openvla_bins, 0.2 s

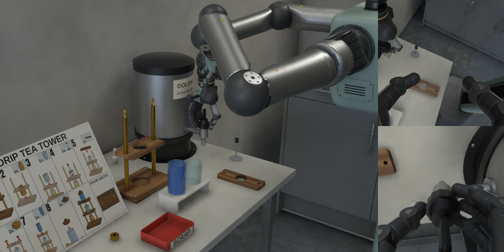R 57 -8 1857, -2 93 38, -77 -26 58, 38, tips 0 -26 145, 23 22 146, 0 30 147, -23 22 146. L 137 -153 1572, 40 37 84, 91 -8 -40, 54, tips 0 37 145, 23 -99 132, 0 -35 147, -23 -99 132. Base. Camera 1594, 1 -93 -37

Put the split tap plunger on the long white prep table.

129 127 128 129 62 101 42 128 137 124 128 124 127 128 123 127 128 123 127 128 128 128 128 128 128 110 128 128 128 128 128 128 128 128 128 128 128 128 128 128 128
